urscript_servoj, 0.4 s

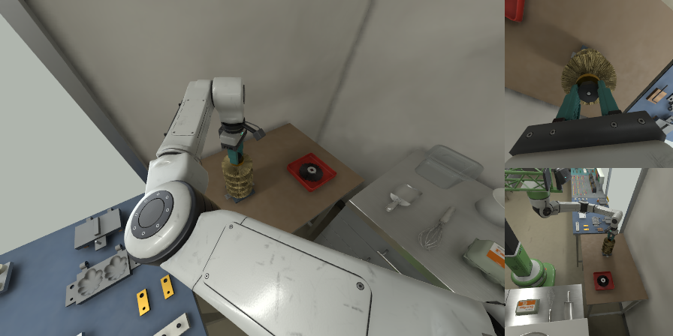R joints -39 73 79 74 -70 -95 -73, 891 -9 220, 0 0 -100, -64 77 1, 34. Torso joints 581. Base. Head -31 50. Camera 508 155 648, 55 -33 -77, -52 -86 0
servoj([-0.6733, 1.2684, 1.3850, 1.2933, -1.2259, -1.6635, -1.2676])
rq_move(162)
set_torso([0.581])
set_base([0.000, 0.000, 0.0000])
set_head([-0.5411, 0.8719])

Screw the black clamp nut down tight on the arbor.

servoj([-0.6802, 1.3103, 1.4531, 1.2867, -1.2923, -1.6114, -0.4056])
rq_move(255)
set_torso([0.582])
set_base([0.000, 0.000, 0.0002])
